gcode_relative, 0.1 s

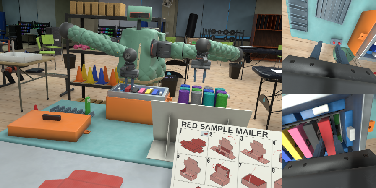R 644 175 185, 1 0 -100, 13 -99 0, 28. L 561 601 271, 0 0 -100, 13 -99 0, 40. Camera 2077 763 586, -91 -32 -27, -34 94 5

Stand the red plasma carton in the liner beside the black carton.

T1 G91 G1 X-0.2 Y-0.1 Z-3.7 A0.0 B0.0 C0.0 S0.0
